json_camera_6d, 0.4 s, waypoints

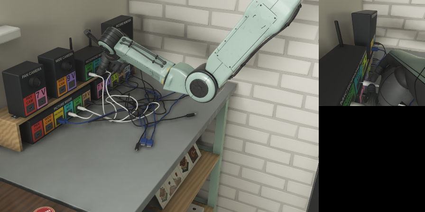R -209 -129 1509, -47 62 63, 53 -38 76, 0, tips 22 41 129, 25 65 131, 9 54 77, -14 51 68. Base. Camera 707, 2 -89 -46
{"arm": {"position": [-0.209, -0.129, 1.509], "rotation": [-0.706, -0.691, 0.154, 0.533, -0.376, 0.758], "gripper": 0.000, "thumb": [0.022, 0.041, 0.129], "index": [0.025, 0.065, 0.131], "middle": [0.009, 0.054, 0.077], "ring": [-0.014, 0.051, 0.068]}, "base": [0.000, 0.000, 0.000]}

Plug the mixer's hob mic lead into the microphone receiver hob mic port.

{"arm": {"position": [-0.217, -0.133, 1.512], "rotation": [-0.706, -0.691, 0.155, 0.534, -0.375, 0.758], "gripper": 0.000, "thumb": [0.025, 0.064, 0.116], "index": [0.030, 0.044, 0.116], "middle": [0.009, 0.054, 0.077], "ring": [-0.014, 0.052, 0.067]}, "base": [0.000, 0.000, 0.000]}
